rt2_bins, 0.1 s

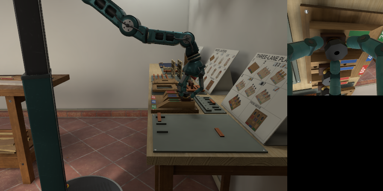R 515 -294 80, -18 18 -97, -66 71 26, 43, tips 0 -30 152, 26 15 152, -26 15 152. Base. Camera -27 -1055 321, 38 89 -26, 92 -39 -1

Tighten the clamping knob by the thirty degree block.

0 128 128 128 128 128 128 181 128 128 128 128 128 128 128 128 128 128 128 128
